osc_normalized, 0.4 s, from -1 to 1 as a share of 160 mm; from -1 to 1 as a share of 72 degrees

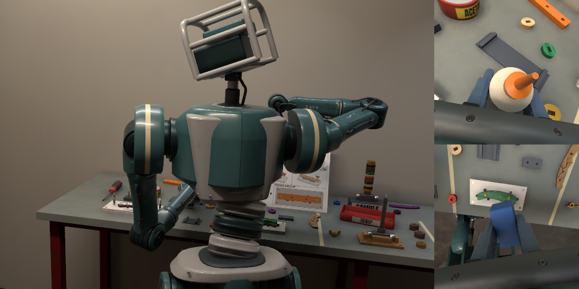R 292 -210 1026, 1 0 -100, 1 -100 0, 30. L 503 41 831, 77 9 -63, 13 -99 2, 40. Base. Camera -1063 243 1388, 96 -18 -21, -18 -98 5

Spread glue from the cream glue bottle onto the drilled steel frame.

[0.000, 0.000, 0.000, 0.000, 0.000, 0.000, 0.62, 0.000, 0.000, 0.000, -0.001, 0.003, 0.002, -0.26, 0.000, 0.000, 0.000]
